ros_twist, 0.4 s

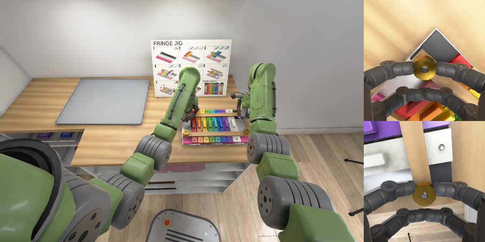R 670 -166 33, 0 0 -100, 99 12 0, 16, tips 21 -15 129, 18 17 129, -18 5 129, -18 -5 129. L 584 105 34, 0 0 -100, 83 -55 0, 19, tips 18 17 131, 18 -18 130, -18 -5 129, -18 5 129. Base. Camera 107 19 662, 57 14 -81, 24 -97 0

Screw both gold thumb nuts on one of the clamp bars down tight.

right_twist: {linear: {x: 0.000, y: 0.000, z: 0.000}, angular: {x: 0.00, y: 0.00, z: 0.00}}
right_gripper: {position: 0.002}
right_thumb: {thumb_x: 0.000, thumb_y: 0.000, thumb_z: 0.000}
right_index: {index_x: 0.000, index_y: 0.000, index_z: 0.000}
right_middle: {middle_x: 0.000, middle_y: 0.000, middle_z: 0.000}
right_ring: {ring_x: 0.000, ring_y: 0.000, ring_z: 0.000}
left_twist: {linear: {x: -0.004, y: 0.002, z: 0.000}, angular: {x: 0.00, y: 0.00, z: -0.26}}
left_gripper: {position: 0.004}
left_thumb: {thumb_x: 0.003, thumb_y: 0.001, thumb_z: -0.001}
left_index: {index_x: -0.003, index_y: 0.002, index_z: -0.001}
left_middle: {middle_x: 0.000, middle_y: 0.000, middle_z: 0.000}
left_ring: {ring_x: 0.000, ring_y: 0.000, ring_z: 0.000}
cmd_vel: {linear: {x: 0.000, y: 0.000}, angular: {z: 0.000}}
